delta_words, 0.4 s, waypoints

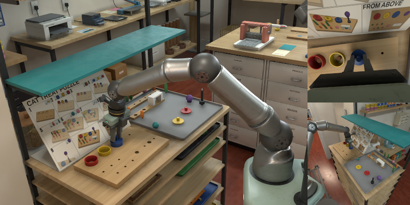R -197 771 1254, -14 98 11, 61 0 79, 26. Base. Camera 832, -2 44 90, 100 5 0

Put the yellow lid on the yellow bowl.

R right 1 up 11 tipright 1 close 1 B500500500
